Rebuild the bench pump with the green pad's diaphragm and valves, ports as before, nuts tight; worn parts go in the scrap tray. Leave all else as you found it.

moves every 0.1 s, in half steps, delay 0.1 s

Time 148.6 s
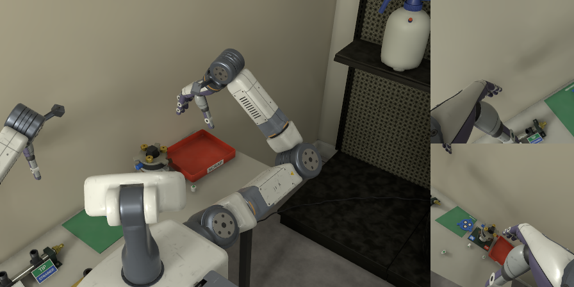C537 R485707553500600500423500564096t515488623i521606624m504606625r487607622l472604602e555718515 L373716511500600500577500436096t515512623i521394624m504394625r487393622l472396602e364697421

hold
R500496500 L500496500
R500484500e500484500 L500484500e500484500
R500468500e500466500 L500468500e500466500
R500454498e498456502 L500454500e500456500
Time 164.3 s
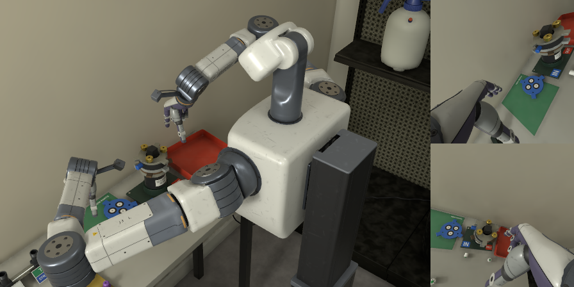C537 R468731571500599487453512587072t515488623i515606624m506544574r490540566l478539560e535673617 L407759524500600500542500409096t515512623i521394624m504394625r487393622l472396602e425703419

R503502516513504500500e495468488
R503500513510504499500e495476491
R503500510508504501500e496482493
R502500509506502500500e498486494
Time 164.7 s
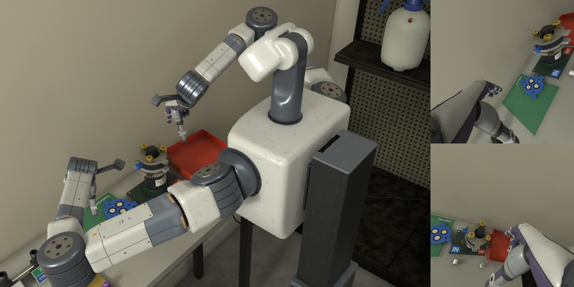C537 R469732574500600497456503590072t515488623i515606624m506544574r490540566l478539560e534666615 L407759524500600500542500409096t515512623i521394624m504394625r487393622l472396602e425703419

R501500507504500499500
hold
hold
hold
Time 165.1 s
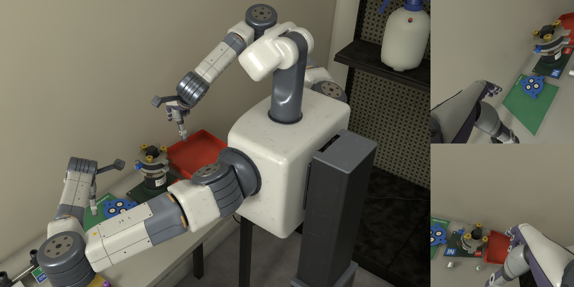C537 R469732576500600500456500590072t515488623i515606624m506544574r490540566l478539560e534664614 L407759524500600500542500409096t515512623i521394624m504394625r487393622l472396602e425703419

R497504503t500506502i500494502 L503494495
R491508508t500512501i500489501 L507488489
R486510512t500511501i500488501 L507488489500498500500
R480514514t500511500i500489500 L506490492
R476518521500502500500t500510500i500488500
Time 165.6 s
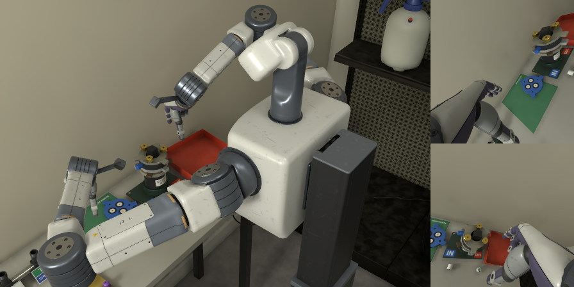C537 R467733577500600500456500590056t515498625i516594626m506544574r490540566l478539560e534665614 L408758522500600500543500410096t515512623i521394624m504394625r487393622l472396602e425702418

R473522523t500512500i500488500
R470524523t500512500i500489500
R473526523t500510500i500488500
R476524521t500510500i500488500
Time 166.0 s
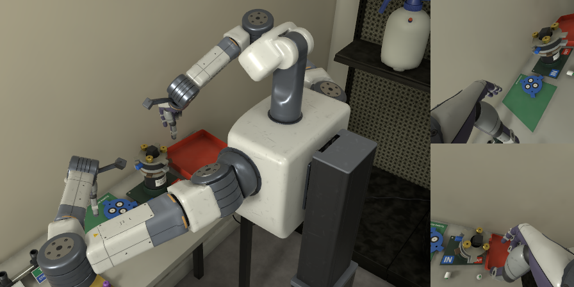C537 R462738582500600500457500590036t515511625i516580626m506544574r490540566l478539560e532669614 L408757522500600500543500410096t515512623i521394624m504394625r487393622l472396602e426702417

R479526518t500509500i500495500e493510498
R483526514t500501500
R486526512t501514497i502482496m500500499r500500498l501500499
R491526508t500504500i500497500m499500500r500500499l501500500
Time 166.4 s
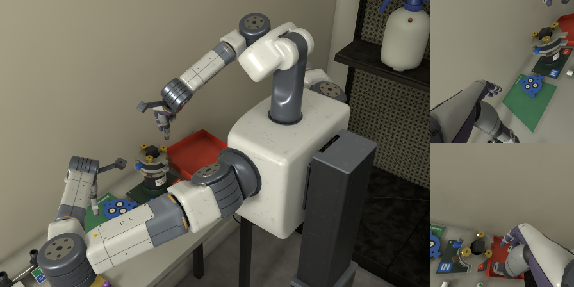C537 R457743586500600500457500590021t515521625i516571626m506544574r490540566l478539560e530672614 L408757522500600500543500410096t515512623i521394624m504394625r487393622l472396602e426702417

R494524505t501518495i502484495m500500499r500500499l501500499
R497522503t499497501i498508501m500500501r500500501l500499500
R500518500
R500514500
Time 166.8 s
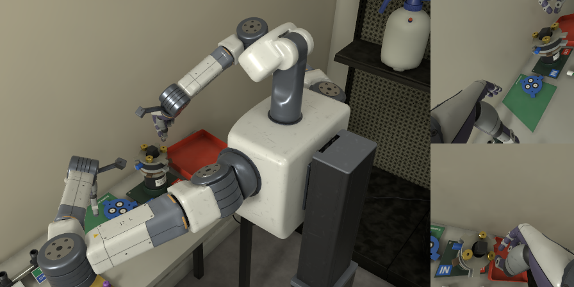C537 R456749587500600500457500590002t516534622i517558623m506544574r490540565l479539559e529675614 L408757522500600500543500410096t515512623i521394624m504394625r487393622l472396602e426702417

R500510500
Rl500501500
hold
hold
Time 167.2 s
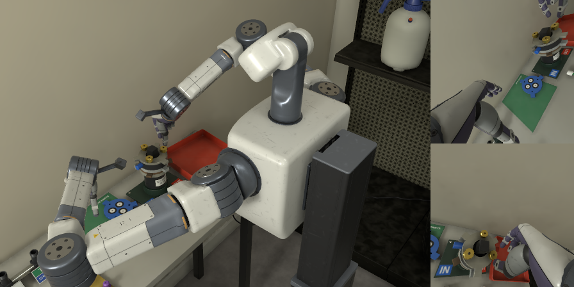C537 R456751587500600500457500590016t515525624i515568625m506544575r490540566l478539559e528677614 L408757522500600500543500410096t515512623i521394624m504394625r487393622l472396602e426702417

hold
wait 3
R500514503
R500530506
R501538504e493516498
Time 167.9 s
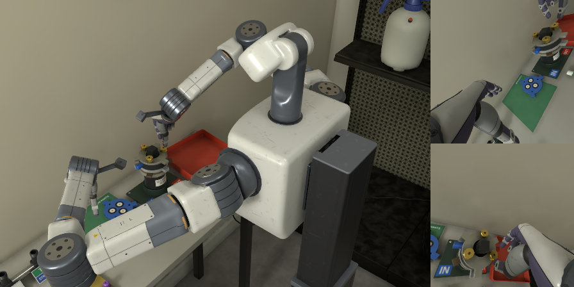C537 R456753588500600500457500590016t515525624i515568625m506544575r490540566l478539560e528677614 L408757522500600500543500410096t515512623i521394624m504394625r487393622l472396602e426702417

R501536502
R500530500
R502522499
R509512492
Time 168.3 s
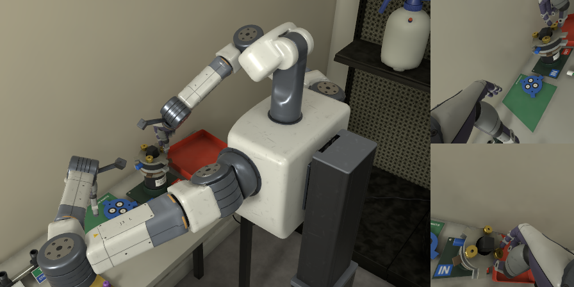C537 R456760588500600500457500590016t515525624i515568625m506544575r490540566l478539560e527681614 L408757522500600500543500410096t515512623i521394624m504394625r487393622l472396602e426702417

R515504484
R500500479
R480500480i501495500
R467500507i501492500
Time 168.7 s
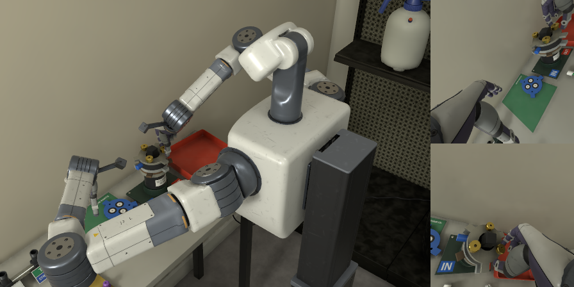C537 R456761585500600500457500590019t515525624i514575626m506544575r490540566l478539560e526682613 L408757522500600500543500410096t515512623i521394624m504394625r487393622l472396602e426702417

R469500537500500500500i501491499e500500500
R495500538i500497499e518494511
R525500523i500501500e527490516
R532500525
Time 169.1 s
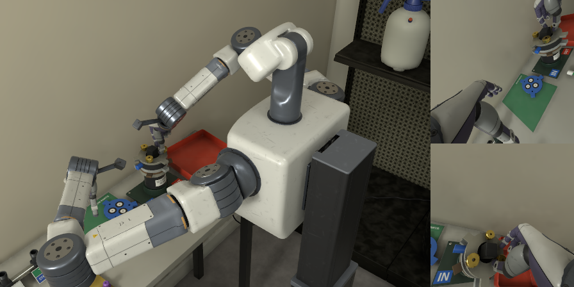C537 R453761590500600500457500590018t518522625i515566625m506544575r490540566l478539560e526682613 L408757522500600500543500410096t515512623i521394624m504394625r487393622l472396602e426702417

R528500526t496506499
R532500486t496510499
R536502441t499509499
R511500448t500502500
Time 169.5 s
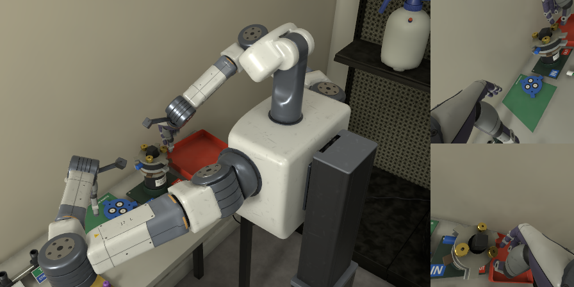C537 R460761590500600500457500590015t514526624i515568626m506544575r490540566l478539560e531681616 L408757522500600500543500410096t515512623i521394624m504394625r487393622l472396602e426702417

R480498486t501499500e478500487
R464498494t501498500e477494485
R458500488i502495499
R458500509i502491499
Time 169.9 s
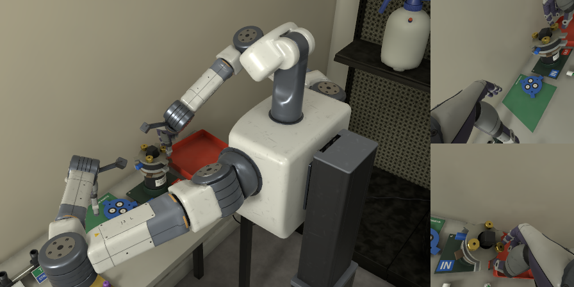C537 R457761586500600500458500591019t515526624i514576626m506544575r490540566l478539560e527682613 L409757522500600500543500410096t515512623i521394624m504394625r487393622l472396602e426702417

R466498537i501490498
R495498538i500496499
R527500522i499501500
R532500525
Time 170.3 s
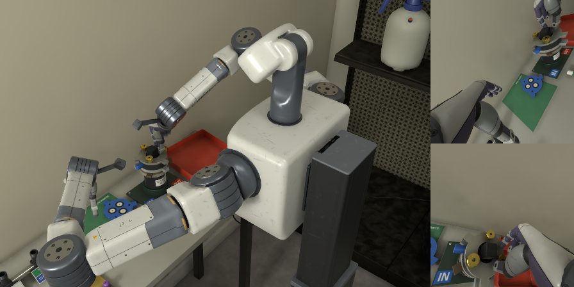C537 R453761590500600500457500590017t518523625i516566625m506544575r490540566l478539560e526683613 L408757521500600500543500410096t515512623i521394624m504394625r487393622l472396602e426703417

R529500528t495505499e531490518
R532500486t496509499e510490505
R536500441t498509499e490496495
R511502451t500502499e480502488
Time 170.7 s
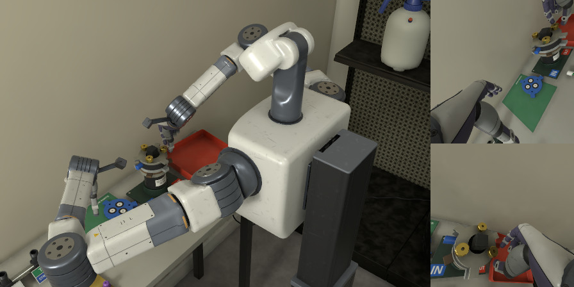C537 R460761589500600500457500590015t514526624i515568625m506544575r490540566l478539560e531681616 L408757522500600500543500410096t515512623i521394624m504394625r487393622l472396602e426702417

R480500488t501499500
R464500494
R457500487i501496500
R457500508i502492499
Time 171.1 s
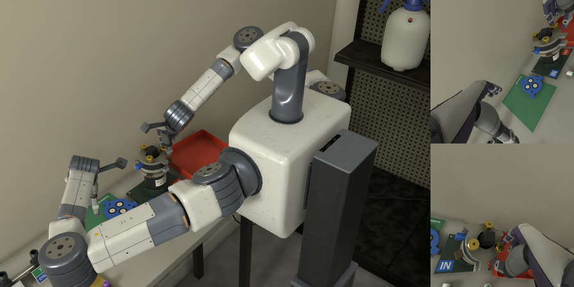C537 R457761586500600500458500591019t515526624i514575626m506544575r490540566l478539560e527682614 L409757522500600500543500410096t515512623i521394624m504394625r487393622l472396602e426702417

R466498537i502491499
R497498537i500497499
R525500521i499500500e522494513
R529500512e520488512
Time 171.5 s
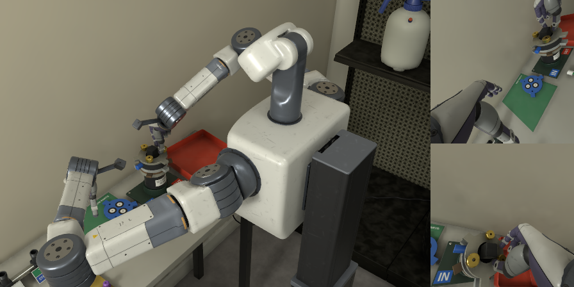C537 R453761590500600500457500590017t518523625i515567625m506544575r490540566l478539560e526683613 L408757521500600500543500410096t515512623i521394624m504394625r487393622l472396602e426702417

R521500509
R506500495t496506499
R497502481t497507499
R494500481
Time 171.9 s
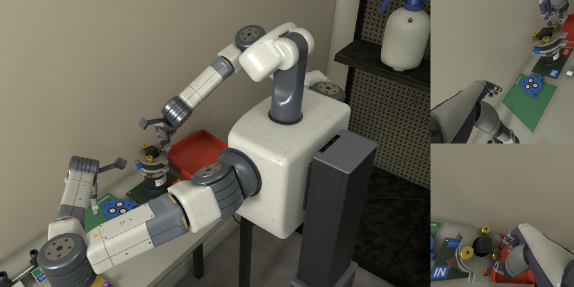C537 R456761590500600500457500590017t514524624i515568625m506544575r490540566l478539560e529681615 L408757522500600500543500410096t515512623i521394624m504394625r487393622l472396602e426702417

Rt500502500
Rt501499500
R501500502t502498500
hold
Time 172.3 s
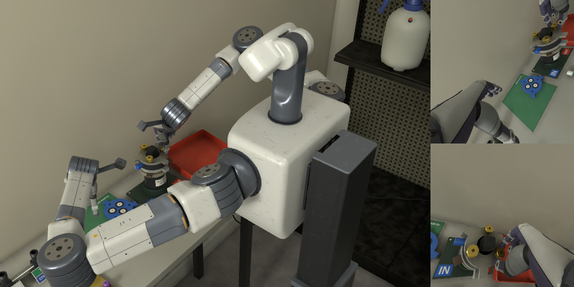C537 R456760588500600500457500590014t514527624i515568625m506544575r490540566l478539560e527682614 L408757522500600500543500410096t515512623i521394624m504394625r487393622l472396602e426702417

hold
R509500492
R517500483
R502500477
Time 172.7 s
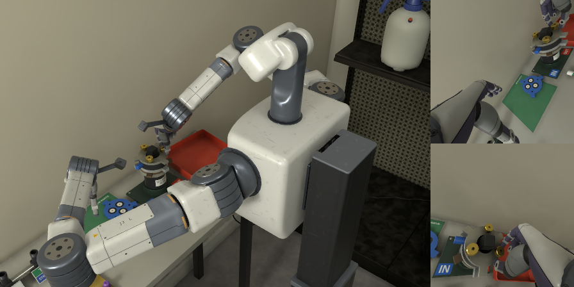C537 R457761587500600500457500590016t515525624i515570626m506544575r490540566l478539560e527682614 L408757522500600500543500410096t515512623i521394624m504394625r487393622l472396602e426702417

R480500480
R467500507i502492499
R467500536i502491499e500500500
R495500538i501497499e518494511
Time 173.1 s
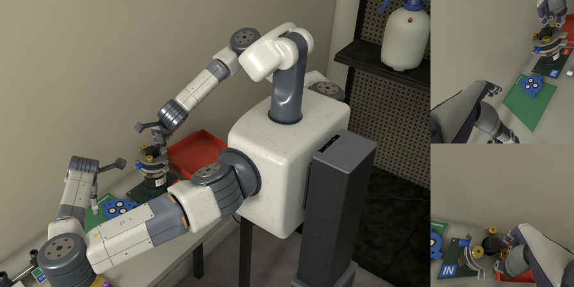C537 R453760587500600500457500590016t515525624i515568625m506544575r490540566l478539560e525683612 L408757522500600500543500410096t515512623i521394624m504394625r487393622l472396602e426702417

R524500522i499500500e523494515
R532500525i499502500e532494520
R530502527t494505500
R534502487t495509499
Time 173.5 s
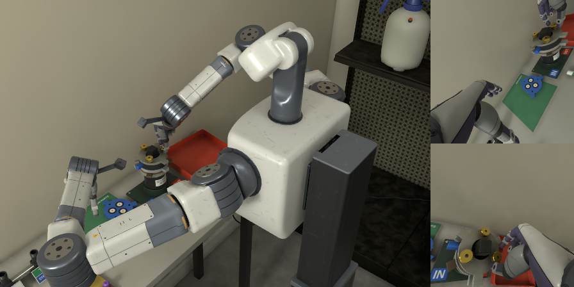C537 R456760592500600500457500590023t517518625i515568625m506544575r490540566l478539560e529681615 L408757521500600500543500410096t515512623i521394624m504394625r487393622l472396602e426702417

R535502442t498509499
R511502448t500502499
R481498484t501499500e478498487
R464498494e477494485
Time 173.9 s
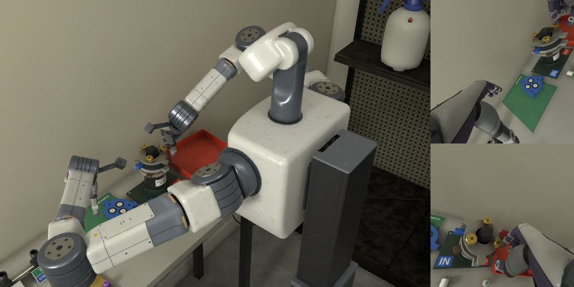C537 R461761586500600501458500591015t514527624i514571625m506544575r490540566l478539560e529682615 L408757522500600500543500410096t515512623i521394624m504394625r487393622l472396602e426702417

R458500488i501495500
R458500509i502491499
R466498537i502490499
R497498537i500496500
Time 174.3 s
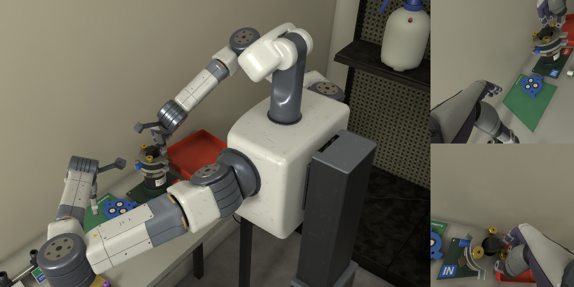C537 R452761587500600500457500590015t515526624i515568625m506544575r490540566l478539560e525682612 L408757522500600500543500410096t515512623i521394624m504394625r487393622l472396602e426702417

R525500523i500501500
R532500525i499502500
R529500528t495505499e531492518
R532500486t496509499e510490505
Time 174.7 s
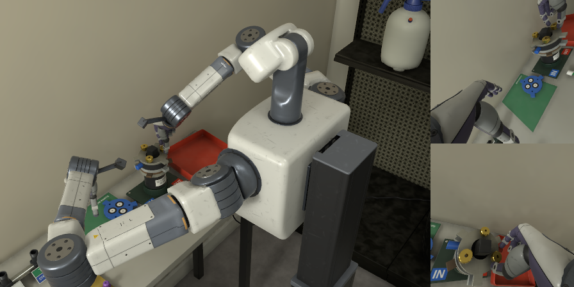C537 R456760592500600500457500590022t516518625i515568625m506544575r490540566l478539560e529682615 L408757522500600500543500410096t515512623i521394624m504394625r487393622l472396602e426702417

R536500441t499509499e489496493
R511500448t500502500e480502488
R478500487t501499500e480502488
R462500495
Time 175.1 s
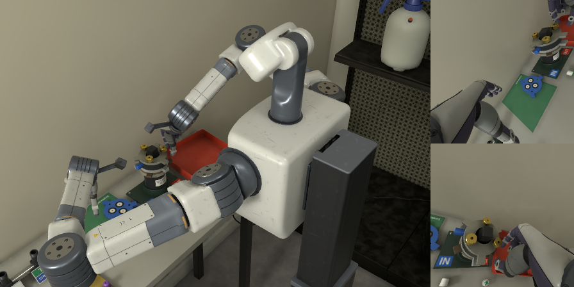C537 R461761586500600501458500591015t514527624i514571626m506544575r490540566l478539560e529682615 L408757522500600500543500410096t515512623i521394624m504394625r487393622l472396602e426702417

R457500487i501495500
R460500508i502492499
R466500537i502491499
R497498537i500497499
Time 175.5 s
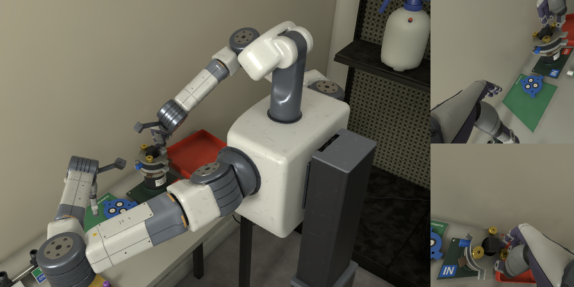C537 R452760587500600500457500590015t515526624i515568625m506544575r490540566l478539560e525682612 L408757522500600500543500410096t515512623i521394624m504394625r487393622l472396602e426702417

R525500521i499500500
R529500512i499501500e520492512
R519500507i500501500e515492508
R506500495t496506499e499498498
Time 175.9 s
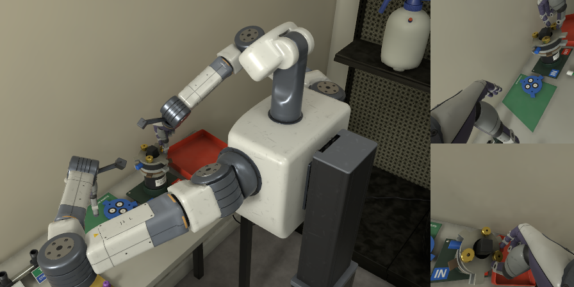C537 R456760591500600500457500590020t517521625i515567625m506544575r490540566l478539560e528682615 L408757522500600500543500410096t515512623i521394624m504394625r487393622l472396602e426702417

R497500481t498506499e489498493
R496500483t499506499
Rt500502500
Rt501499500
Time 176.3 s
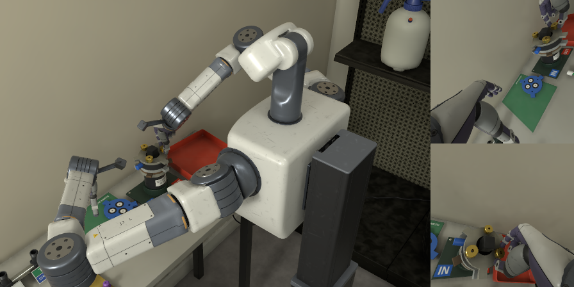C537 R456760588500600500457500590013t514527624i515568625m506544575r490540566l478539560e527682614 L408757522500600500543500410096t515512623i521394624m504394625r487393622l472396602e426702417

hold
R502500499
R509500492
R515500484
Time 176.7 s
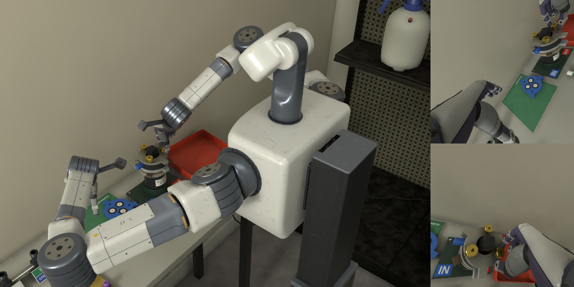C537 R456760588500600500457500590015t515526624i515568625m506544575r490540566l478539560e527682614 L408757522500600500543500410096t515512623i521394624m504394625r487393622l472396602e426702417

R500500479
R480500480i500496500
R467500507i500493499
R467500536i500491499e500500500
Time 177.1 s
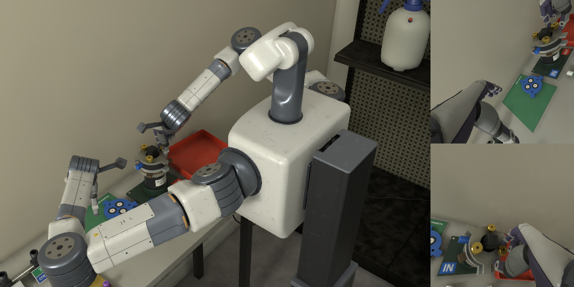C537 R455760585500600500457500590017t515526624i515573626m506544575r490540566l478539560e525682613 L408757522500600500543500410096t515512623i521394624m504394625r487393622l472396602e426702417

R495500538i500496500e518496511
R524500522i501500500e523494515
R532500525t498502500i500501500e532492520
R530502527t495504500i500501500
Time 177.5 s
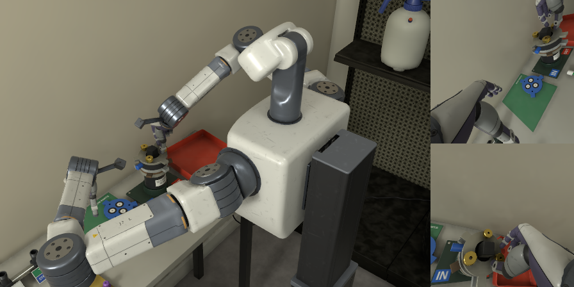C537 R454760590500600500457500590020t519520625i515567625m506544575r490540566l478539560e527682614 L408757522500600500543500410096t515512623i521394624m504394625r487393622l472396602e426702417

R535502486t495509499
R535500442t498509499
R511500451t500503499
R480500486t501500500
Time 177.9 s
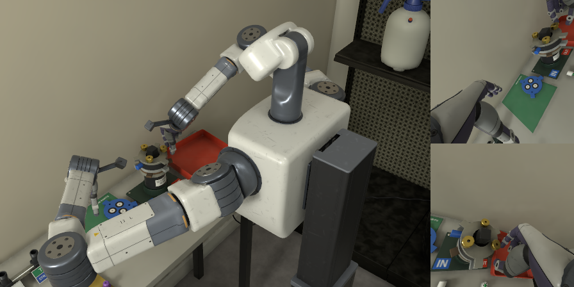C537 R461760586500600500457500590014t514527624i515569626m506544575r490540566l478539560e530682616 L408757522500600500543500410096t515512623i521394624m504394625r487393622l472396602e426702417

R462500493t501498500e477496485
R459500485
R460500508i502492499
R466498537i501491498
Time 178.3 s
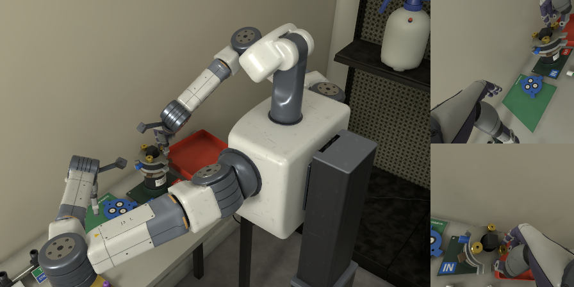C537 R454760585500600500457500591018t515525624i515573626m506544575r490540566l478539560e525682612 L408757522500600500543500410096t515512623i521394624m504394625r487393622l472396602e426703417

R495498538i500496499
R527500522i499500500
R532500525e532490520
R529500528t496505500e531488518
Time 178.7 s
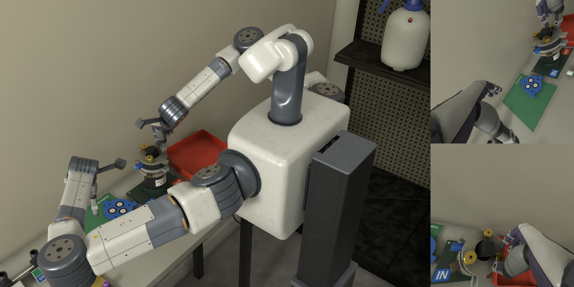C537 R455760591500600500457500590020t518520625i515567625m506544575r490540566l478539560e527683614 L408757522500600500543500410096t515512623i521394624m504394625r487393622l472396602e426703417

R532500486t496509499i500501500e511494507
R536502441t499509499e492500496
R511502451t500503499e480502488
R480500488t501499500
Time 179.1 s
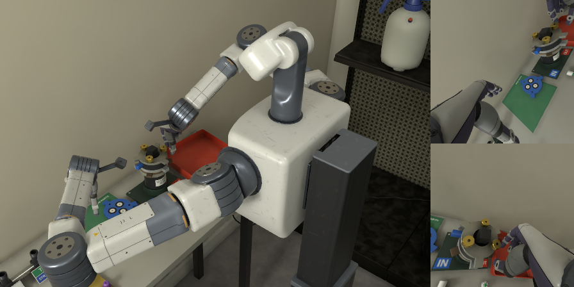C537 R461760586500600500457500590015t514527624i515569625m506544575r490540566l478539560e530681615 L408757522500600500543500410096t515512623i521394624m504394625r487393622l472396602e426702417

R464498494i501498500
R459500485
R458500509i502491499
R466498537i501490499
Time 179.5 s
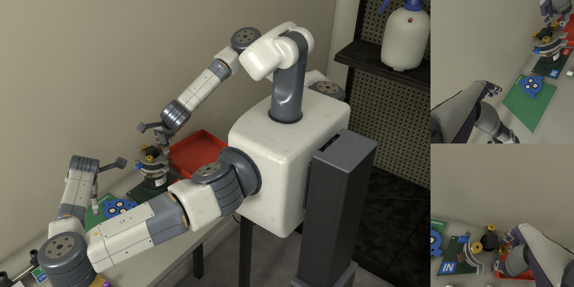C537 R454760585500600500457500590018t515526624i515573626m506544575r490540566l478539560e525682613 L408757522500600500543500410096t515512623i521394624m504394625r487393622l472396602e426702417

R497498537i500496500
R525500521i500501500e522494513
R529502512e520488512
R521502509t496504499e515492508
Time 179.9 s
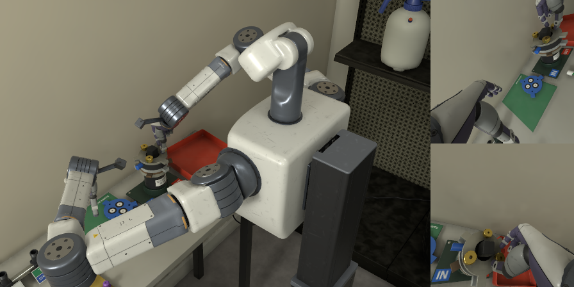C537 R454760590500600500457500590019t518521625i516567625m506544575r490540566l478539560e527682614 L408757522500600500543500410096t515512623i521394624m504394625r487393622l472396602e426702417

R505500493t497506499
R496500480t498506499
R494500481t499505499i499500500
Rt500501500
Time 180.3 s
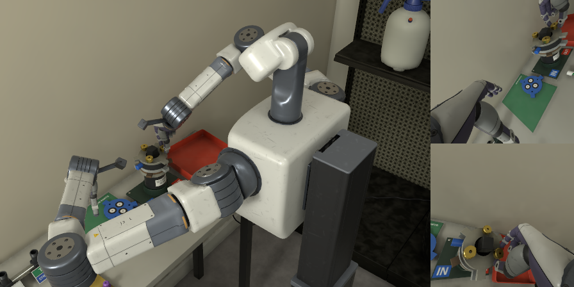C537 R456760588500600500457500590015t514526624i516568625m506544575r490540566l478539560e528682614 L408757522500600500543500410096t515512623i521394624m504394625r487393622l472396602e426702417

Rt501499500
hold
Rt501504500i500496500
Rt501504500
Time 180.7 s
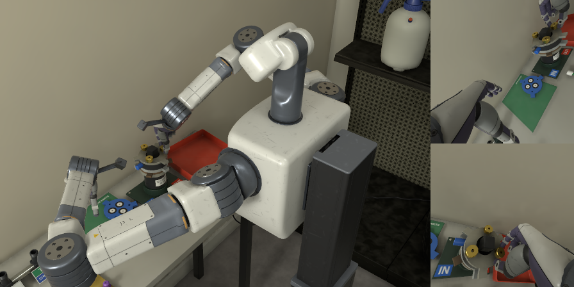C537 R456760588500600500457500590015t514526624i515568625m506544575r490540566l478539560e527682614 L408757522500600500543500410096t515512623i521394624m504394625r487393622l472396602e426702417

Ri500496500
Rt500499500i500499500
Rt501505499i501493498m500500499r500500499l501500499
Rt501512497i502487496m500500497r500500497l501500497
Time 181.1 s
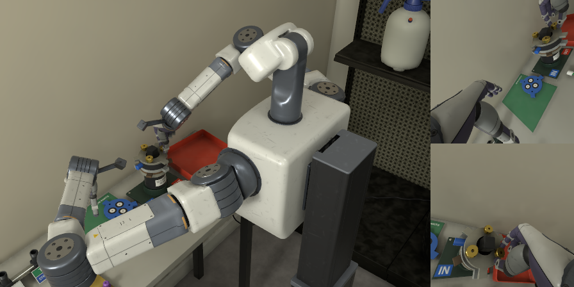C537 R456760588500600500457500590011t515529624i515565626m506544575r490540566l478539559e527682614 L408757522500600500543500410096t515512623i521394624m504394625r487393622l472396602e426702417

R500500500500498500500t502516495i503484495
R500498500500484500500m500500497r500500497l501500497
R500498500500470500500t502516495i502485495m500500497r500500497l501500498
R500498500500464500500t502515496m500500497r500500497l500500498
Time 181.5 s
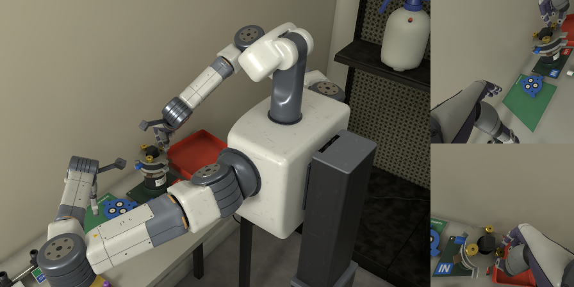C537 R456760588500600500450500587008t515531624i516564625m506544571r490540563l479539556e528681614 L408757522500600500543500410096t515512623i521394624m504394625r487393622l472396602e426702417

R500496500500462500500m500500497r500500497l500500498
R500496500500462500500m500500497r500500497l500500498e531486515
R500498500498466501500
R500498500498478501500m500500497r500501498l500501498
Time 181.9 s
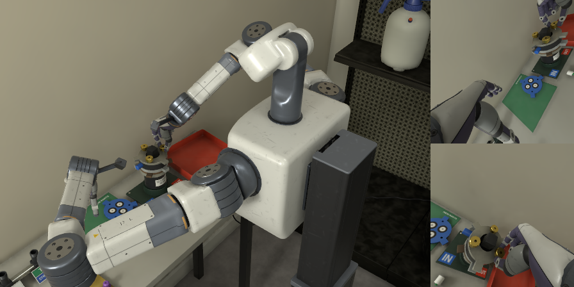C537 R455759588500600500428500570008t515530624i515564625m506544567r490540559l479540553e534680618 L408757522500600500543500410096t515512623i521394624m504394625r487393622l472396602e426702417

hold
Rm500500497r500501498
hold
R500498500m500501498r499501499l500501499
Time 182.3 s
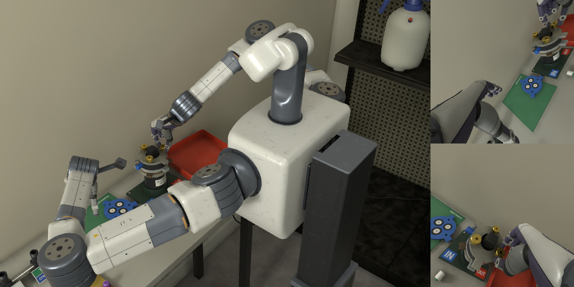C537 R456759588500600500424500565008t515531624i515564625m507544564r490541557l479541552e537679619 L408757522500600500543500410096t515512623i521394624m504394625r487393622l472396602e426702417

R500484500
R503470500
R518468506t501515495r500502499
R536476514500498500500
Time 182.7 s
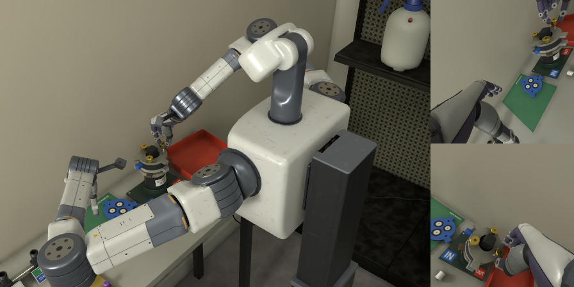C537 R456755588500600500424500565009t515531624i515564625m507545563r490541556l478542551e538678619 L408757522500600500543500410096t515512623i521394624m504394625r487393622l472396602e426702417

R558504522500494500500e557494520
R574532529500494500500
R582546532500494500500
R584552531500492500500
